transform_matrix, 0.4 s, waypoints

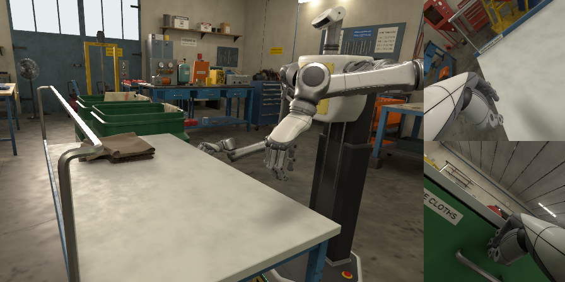R 536 -358 725, 73 17 -67, 65 15 74, 0, tips 17 42 133, 25 52 135, 6 50 133, -11 55 131. L 575 467 984, -25 -6 -97, -94 -24 25, 30, tips 15 -28 135, 24 -73 135, 7 -73 135, -11 -74 131. Base. Camera 993 1029 1236, -35 -90 -26, -94 35 4
right matrix: -0.224 0.650 0.726 0.536 0.975 0.151 0.165 -0.358 -0.002 0.745 -0.667 0.725; gripper: 0.000; thumb: 0.017 0.042 0.133; index: 0.025 0.052 0.135; middle: 0.006 0.050 0.133; ring: -0.011 0.055 0.131
left matrix: 0.248 -0.937 -0.246 0.575 -0.969 -0.240 -0.062 0.467 -0.001 0.254 -0.967 0.984; gripper: 0.030; thumb: 0.015 -0.028 0.135; index: 0.024 -0.073 0.135; middle: 0.007 -0.073 0.135; ring: -0.011 -0.074 0.131
base: 0.000 0.000 0.000

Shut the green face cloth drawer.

right matrix: -0.226 0.652 0.724 0.543 0.974 0.152 0.166 -0.356 -0.002 0.743 -0.669 0.725; thumb: 0.018 0.046 0.132; index: 0.026 0.054 0.135; middle: 0.007 0.054 0.135
left matrix: 0.248 -0.937 -0.247 0.575 -0.969 -0.240 -0.063 0.467 0.000 0.254 -0.967 0.984; gripper: 0.029; thumb: 0.015 -0.028 0.134; index: 0.025 -0.073 0.135; ring: -0.011 -0.074 0.132
